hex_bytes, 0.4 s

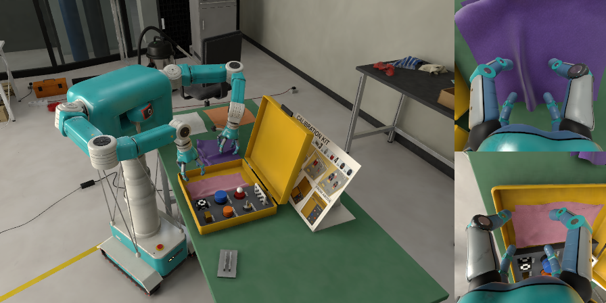R -152 865 1138, 16 98 6, 90 -12 -42, 79, tips 0 -46 123, 47 0 123, 0 46 123, -46 0 123. L -9 923 1394, -21 98 -3, -81 -16 57, 75, tips 0 45 123, 43 0 123, 0 -43 123, -44 0 123. Base. Camera 952, 0 56 83, 100 1 0

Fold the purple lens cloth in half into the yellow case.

8008008008008008005ED8008008008008008008008008008008008007F07F087580080080064280082A80687380080B80078980D7A1800804800800800
